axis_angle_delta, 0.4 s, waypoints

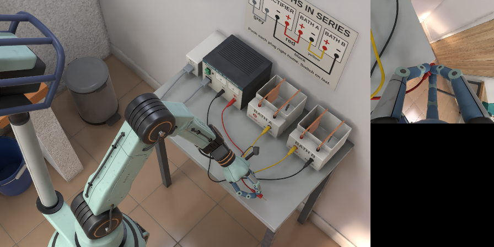R 405 -259 939, 12 -76 -64, -80 -45 39, 5, tips 0 -13 146, 3 2 144, -12 8 146. Base. Camera -132 -551 2391, 33 39 -86, 71 -70 -4

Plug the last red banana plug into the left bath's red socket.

position: 0.8 2.5 2.9; rotation: -0.07 -0.04 1.00 17.4; gripper: 0.0; thumb: 0.0 0.8 -0.4; index: 0.0 -0.1 0.0; middle: 0.6 -0.9 -0.5
